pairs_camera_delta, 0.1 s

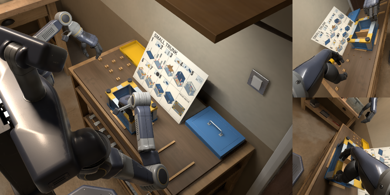R -92 79 1360, 0 65 76, -52 -65 56, 57, tips 15 8 125, 24 80 125, 7 80 125, -10 40 66, -21 39 60. L -284 -222 1511, 0 66 75, -100 -6 5, 34, tips 15 -22 124, 24 -72 126, 6 -71 125, -10 -40 66, -22 -39 60. Base. Camera 1222, 0 -65 -76

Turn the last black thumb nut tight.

R: position x=-8 y=-8 z=+7 rotation rx=+0.3 ry=+0.0 rz=+0.1 grip=-14 thumb thumb_x=+0 thumb_y=+5 thumb_z=+0 index index_x=+0 index_y=+1 index_z=+0 middle middle_x=+0 middle_y=+0 middle_z=+0 ring ring_x=+0 ring_y=+0 ring_z=+0 little little_x=+0 little_y=+0 little_z=-1 | L: position x=+0 y=+0 z=+0 grip=+1 thumb thumb_x=+0 thumb_y=+0 thumb_z=+0 index index_x=+0 index_y=+0 index_z=+0 middle middle_x=+0 middle_y=+0 middle_z=+0 ring ring_x=+0 ring_y=+0 ring_z=+0 little little_x=+0 little_y=+0 little_z=+0
